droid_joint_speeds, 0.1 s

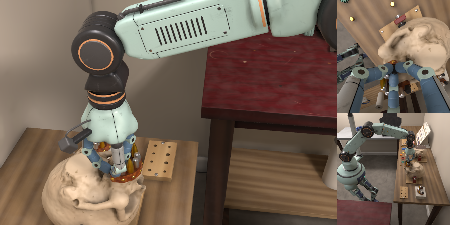R joints -21 35 64 -3 72 63, 558 214 215, 1 0 -100, 75 -66 0, 6, tips 0 -10 145, 10 5 145, -10 6 145. Torso joints 263. Camera 233 651 742, 35 -72 -60, -90 -44 0

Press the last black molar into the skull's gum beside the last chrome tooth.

[-0.01, -0.08, -0.05, 0.00, 0.12, 0.00, 0.84, 0.000, 0.000, 0.000, 0.000, 0.000, 0.000, 0.000, 0.000, 0.000, 0.001]
